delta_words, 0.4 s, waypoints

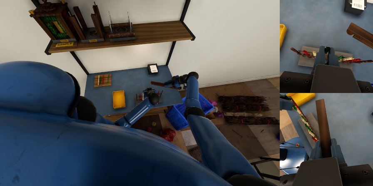R 237 698 480, -69 71 17, 24 0 97, 24. L 65 699 418, -11 71 69, 99 0 15, 10. Base. Camera 919, 0 87 49, 100 0 0

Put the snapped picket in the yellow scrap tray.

R right 0 tipaway 0 close 24 L left 15 up 52 away 10 tipaway 2 ccw 6 tipright 7 close 10 B499500500
